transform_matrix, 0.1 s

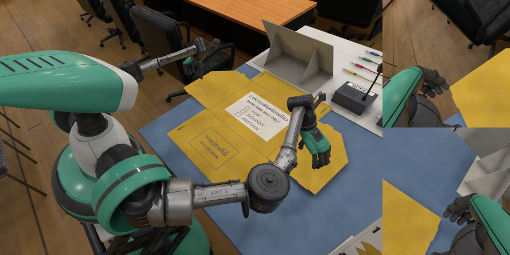R 616 -332 159, 0 8 -100, 0 -100 -8, 62, tips 15 8 125, 21 85 125, 4 85 125, -12 86 122, -28 88 109. L 608 340 156, 1 -7 -100, 1 -100 7, 62, tips 15 -8 125, 21 -86 125, 4 -85 125, -12 -86 122, -26 -84 111. Base. Camera 66 -498 909, 31 57 -76, 80 -59 -12
right matrix: 1.000 0.003 -0.004 0.616 0.003 -0.997 0.083 -0.332 -0.004 -0.083 -0.997 0.159; gripper: 0.062; thumb: 0.015 0.008 0.125; index: 0.021 0.085 0.125; middle: 0.004 0.085 0.125; ring: -0.012 0.086 0.122; little: -0.028 0.088 0.109
left matrix: 1.000 0.006 0.011 0.608 0.007 -0.997 -0.072 0.340 0.010 0.072 -0.997 0.156; gripper: 0.062; thumb: 0.015 -0.008 0.125; index: 0.021 -0.086 0.125; middle: 0.004 -0.085 0.125; ring: -0.012 -0.086 0.122; little: -0.026 -0.084 0.111
base: 0.000 0.000 0.000

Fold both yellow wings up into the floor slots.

right matrix: 1.000 0.002 -0.003 0.616 0.002 -0.997 0.083 -0.357 -0.003 -0.083 -0.997 0.126; little: -0.027 0.088 0.110
left matrix: 1.000 0.006 0.011 0.607 0.007 -0.997 -0.072 0.365 0.010 0.072 -0.997 0.123; thumb: 0.015 -0.009 0.125; index: 0.021 -0.085 0.125; middle: 0.004 -0.085 0.126; little: -0.027 -0.087 0.109
